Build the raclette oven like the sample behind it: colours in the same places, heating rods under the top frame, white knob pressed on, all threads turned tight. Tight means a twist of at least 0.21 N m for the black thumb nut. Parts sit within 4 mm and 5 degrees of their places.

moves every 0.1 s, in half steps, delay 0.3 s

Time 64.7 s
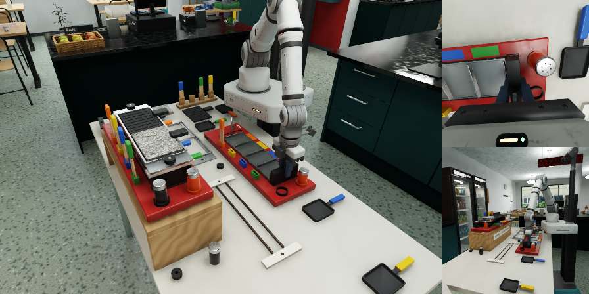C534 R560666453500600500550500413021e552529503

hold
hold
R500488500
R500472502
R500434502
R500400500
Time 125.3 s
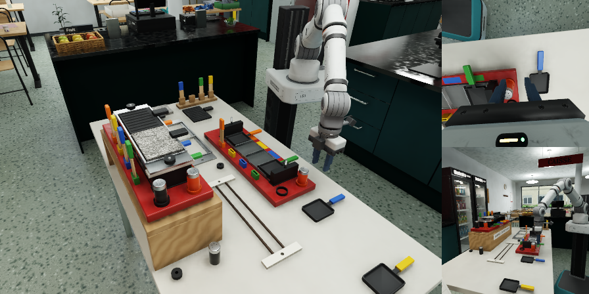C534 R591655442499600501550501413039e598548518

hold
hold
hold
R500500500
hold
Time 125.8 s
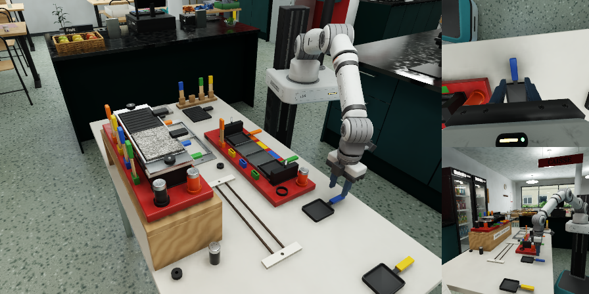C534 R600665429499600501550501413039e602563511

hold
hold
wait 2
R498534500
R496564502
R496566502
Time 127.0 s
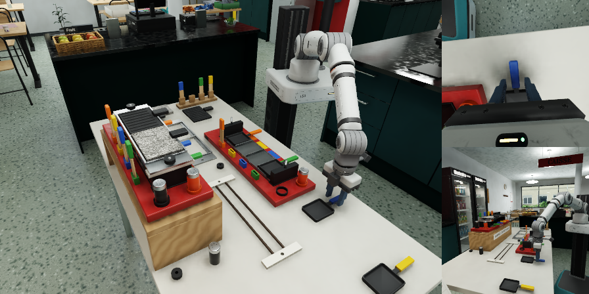C534 R599677429500600500550500414039e602570509

hold
R500498500500500500461
hold
hold
hold
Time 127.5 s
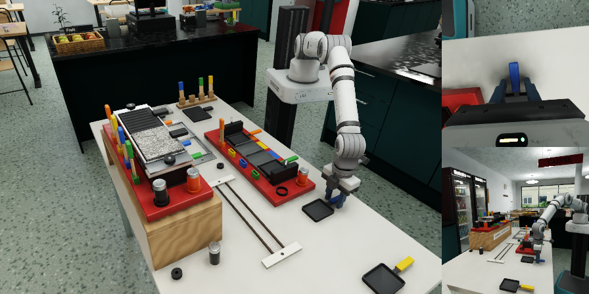C534 R599679429500600500550500414036e602572509

hold
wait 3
R500488500
R498470504
R493436514
R483406527
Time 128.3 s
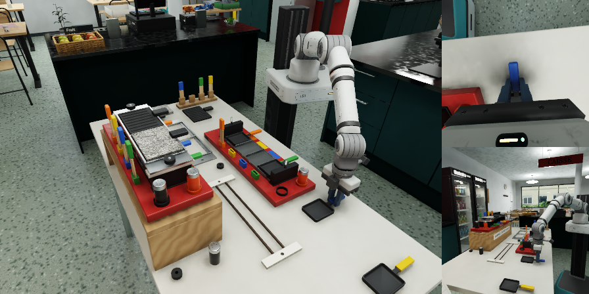C534 R599679429500600500550500414017e602571509

R476390535
R470392544
R465408556
R457424570
R446452585
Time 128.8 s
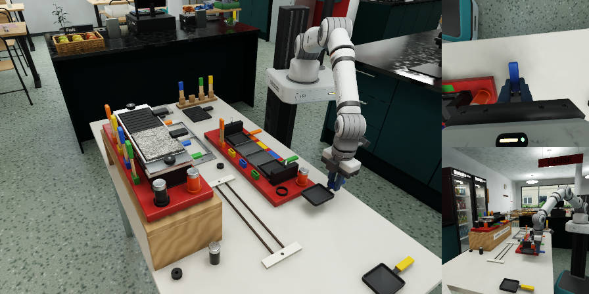C534 R596659435500600500550500414017e599551516

R438474593
R435490597
R435492599
R437504597
R439518595
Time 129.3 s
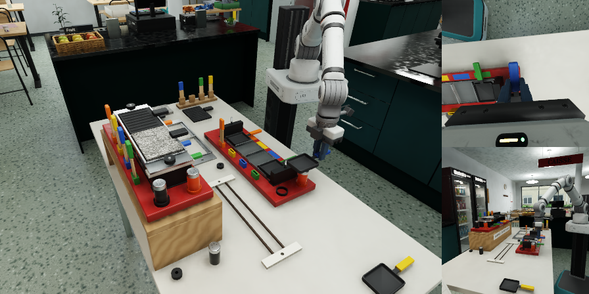C534 R583645455500600500551500414017e593530531

R442544587
R446562581
R450572579
R454568574
R465550556
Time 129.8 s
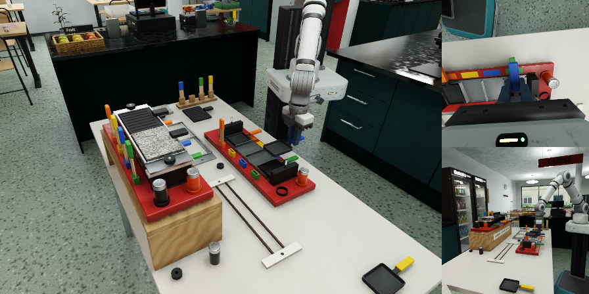C534 R567651479500600500551500414017e584524539

R479528531
R492510510
hold
R500500500
hold
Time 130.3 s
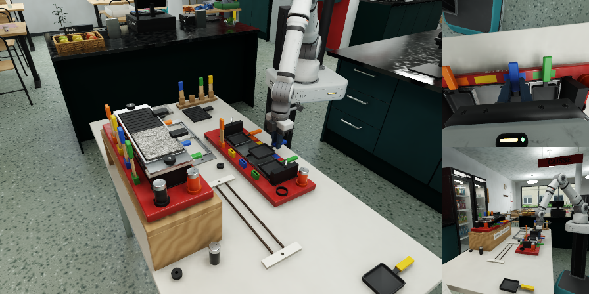C534 R558663492500600500551500414017e577526539

hold
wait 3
R500512500
R500526500
R502532500
R500526500
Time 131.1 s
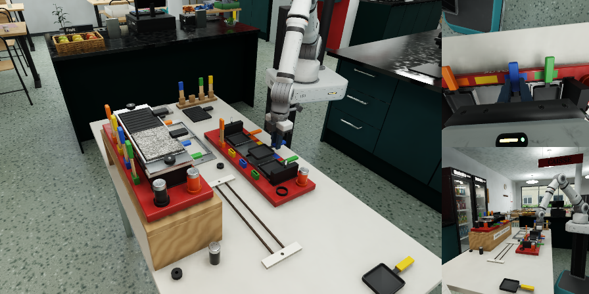C534 R558664492500600500551500414017e577527538

R500518500
R500514500
hold
hold
R500504502500498500512
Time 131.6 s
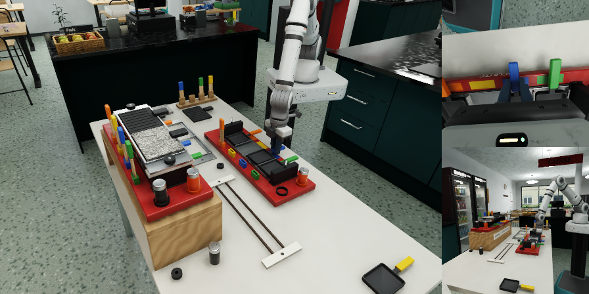C534 R558670492500600500551500414017e575531535

hold
hold
hold
hold
hold
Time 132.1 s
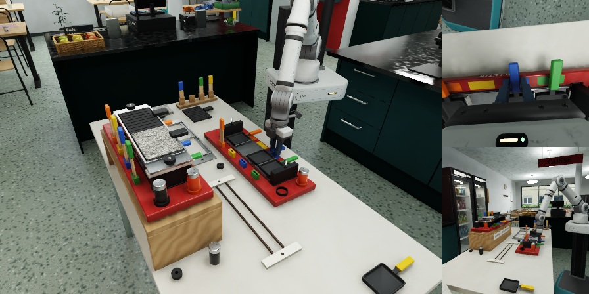C534 R558671492500600500551500414029e575531535

R500486500
R500466500
R498430504
R495406514500500500505
R480414545
R464444580
